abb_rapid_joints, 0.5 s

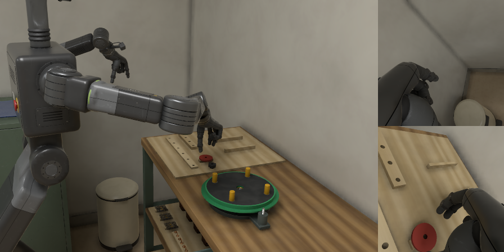R joints 80 42 -94 96 -122 48 -142, 537 -135 74, 0 0 -100, 89 46 0, 62, tips 15 8 124, 24 85 125, 7 85 125, -10 40 66, -22 39 60. L joints 22 77 -6 123 54 -94 61, 399 436 221, 0 0 -100, -84 -54 0, 72, tips 15 12 123, 16 -106 124, 6 -44 74, -10 -40 66, -21 -39 59. Torso joints 354. Base. Camera -197 -1320 668, 45 82 -35, 88 -48 3
T_ROB_R: MoveAbsJ [79.9,42.3,-94.3,96.3,-121.5,48.2,-141.9], vmax, fine, tool0;
T_ROB_R: g_MoveTo 62.0;
T_ROB_R: Set_thumb [15.0,8.0,124.5];
T_ROB_R: Set_index [24.0,85.1,125.4];
T_ROB_R: Set_middle [6.8,85.0,125.0];
T_ROB_R: Set_ring [-9.9,40.4,66.1];
T_ROB_R: Set_little [-21.6,38.7,59.9];
T_ROB_L: MoveAbsJ [22.4,76.6,-5.8,122.9,54.2,-94.1,60.6], vmax, fine, tool0;
T_ROB_L: g_MoveTo 72.2;
T_ROB_L: Set_thumb [15.1,12.4,122.9];
T_ROB_L: Set_index [15.6,-105.8,123.7];
T_ROB_L: Set_middle [6.1,-43.7,74.3];
T_ROB_L: Set_ring [-9.8,-40.2,66.3];
T_ROB_L: Set_little [-21.2,-39.4,59.3];
Set_torso [354.4];
Set_base [0.0,0.0,0.0];

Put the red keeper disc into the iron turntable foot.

T_ROB_R: MoveAbsJ [80.0,42.4,-94.4,95.6,-119.1,46.7,-145.5], vmax, fine, tool0;
T_ROB_R: g_MoveTo 62.1;
T_ROB_R: Set_thumb [15.1,8.0,124.5];
T_ROB_R: Set_index [24.0,85.3,125.4];
T_ROB_R: Set_middle [6.7,85.2,125.0];
T_ROB_R: Set_ring [-9.9,40.4,65.9];
T_ROB_R: Set_little [-21.2,38.6,59.4];
T_ROB_L: MoveAbsJ [22.5,76.6,-5.9,122.9,54.2,-94.1,60.6], vmax, fine, tool0;
T_ROB_L: Set_thumb [15.0,12.6,123.5];
T_ROB_L: Set_index [14.8,-106.4,123.2];
T_ROB_L: Set_middle [6.2,-43.7,74.4];
T_ROB_L: Set_ring [-9.9,-40.3,66.4];
T_ROB_L: Set_little [-20.9,-39.4,59.3];
Set_base [0.0,-0.1,0.0];
